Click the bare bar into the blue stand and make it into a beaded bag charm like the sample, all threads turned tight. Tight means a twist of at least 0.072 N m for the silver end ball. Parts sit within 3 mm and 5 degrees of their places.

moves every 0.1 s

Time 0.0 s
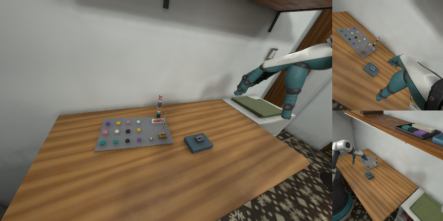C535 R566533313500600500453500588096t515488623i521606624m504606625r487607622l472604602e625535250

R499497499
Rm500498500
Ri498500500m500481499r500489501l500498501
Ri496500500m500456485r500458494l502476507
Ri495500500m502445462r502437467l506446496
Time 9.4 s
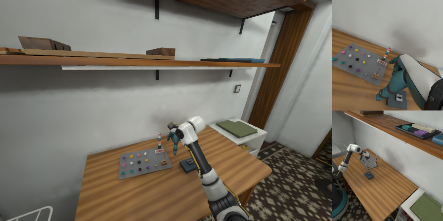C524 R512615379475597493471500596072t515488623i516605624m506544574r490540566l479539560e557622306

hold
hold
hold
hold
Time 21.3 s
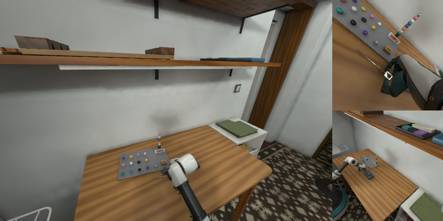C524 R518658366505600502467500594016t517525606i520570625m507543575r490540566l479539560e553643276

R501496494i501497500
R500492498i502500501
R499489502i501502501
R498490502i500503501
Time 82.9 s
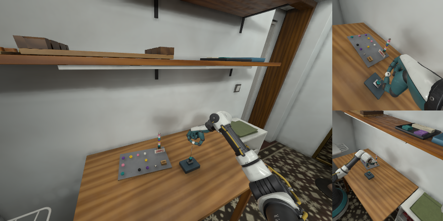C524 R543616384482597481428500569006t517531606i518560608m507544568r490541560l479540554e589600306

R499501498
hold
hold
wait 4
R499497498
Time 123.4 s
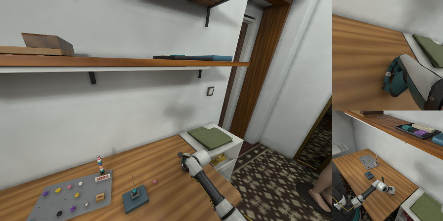C524 R532662384474597500499500600005t518532606i518560607m507543570r490540563l479539556e572633285

R499489499t500503499m500500497l501501498
R500480499t500501500i501496499m500500497r500500497l500500498
R500471499500499500500i501497499m500500497r500501498l500500498
R499462499500494501500m500501499
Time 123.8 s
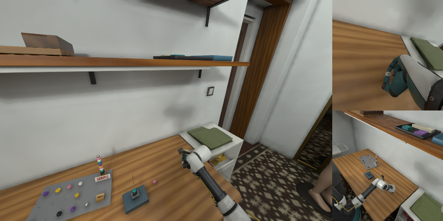C524 R532654384474597499498500600005t518532606i518561608m507543566r490541560l479540554e574631287

R499457500500489500500l500501500
R500454500500484500500m500500501
R499454499500482500500l500500501
R499454499500481500500i500496498
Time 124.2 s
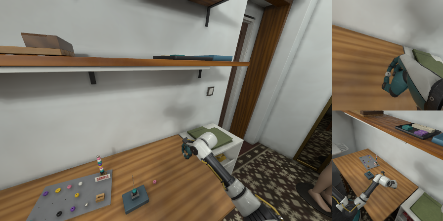C524 R532636384475597494476500597005t518532606i519561608m507544567r490541559l478540554e582620294

R499453499500481500500t500500499
R499454499500481501500t500501499
R497454499500481501500t500502499i501495498m500500499l500500499
R489458496500481500500t500501499i501497498
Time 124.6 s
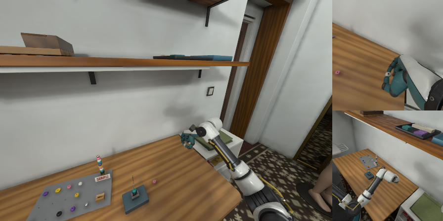C524 R531618384478597487451500587005t518532606i518560608m507544567r490541559l478540554e585609303

R480464492500481500500m500501500l501500500
R469476488500481500500i500497499m500500501
R462488485500482500500t499501499r500500501
R459495484500485500500
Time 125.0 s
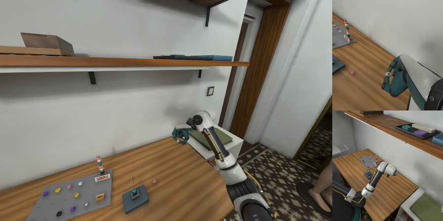C524 R519610379482597482430500571005t518532606i518560608m507544567r490541560l479540554e572609310

R461497484500488500500
R474498489500493500500
hold
hold
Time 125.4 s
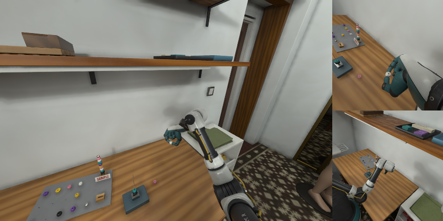C524 R511610375483597481424500565005t518532606i518561608m507544567r490541560l479540554e562613312

hold
hold
hold
B498506500
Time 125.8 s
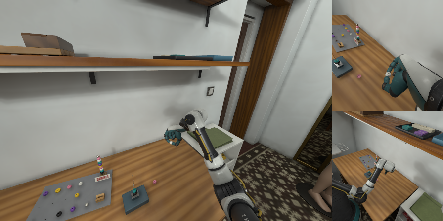C524 R511610375483597480424500565005t518532606i518561608m507544567r490541560l479540554e562613312

R499498498 B494516501
B489527501
B485536501
B482545501
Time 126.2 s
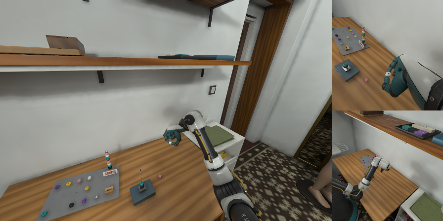C525 R510610374483597480424500565005t518532606i518561608m507544567r490541560l479540554e563613313

B481550502
B480551502
B480551502
B481549501
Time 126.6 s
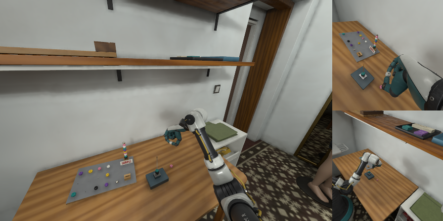C524 R511610375483597481424500565005t518532606i518561608m507544567r490541560l479540554e564613314

B483543501
B486535501
B490525501
B494514501
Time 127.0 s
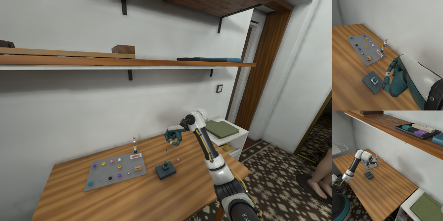C524 R511610376483597481424500565005t518532606i518561608m507544567r490541560l479540554e564613314

hold
hold
hold
hold
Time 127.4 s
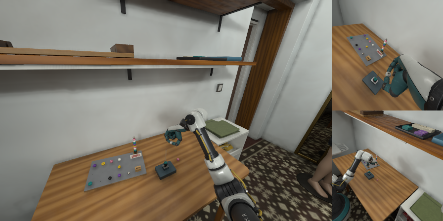C524 R511610375483597480424500565005t518532606i518561608m507544567r490541560l479540554e562612312

hold
Ri501496498
hold
hold
